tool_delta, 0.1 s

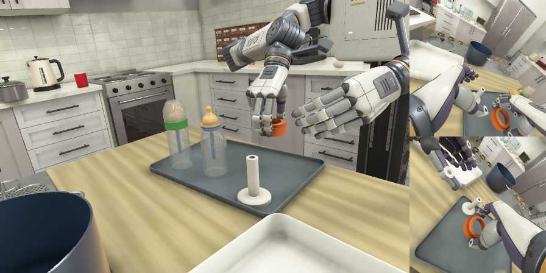R 139 207 609, 0 100 -1, -63 -1 -77, 57, tips 15 10 125, 24 82 125, 6 82 125, -10 42 57, -22 41 51. L 181 140 494, -72 44 53, 59 0 80, 84, tips 15 3 124, 21 -96 125, 4 -96 125, -12 -97 122, -28 -98 106. Camera 337, -4 33 94, 99 10 0

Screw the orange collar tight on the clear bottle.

R481510456500500494485t501521497i499490499m500489498r499501499l500500500 L505509548517500493500t500500500i500499500m500500500r500500500l500500500
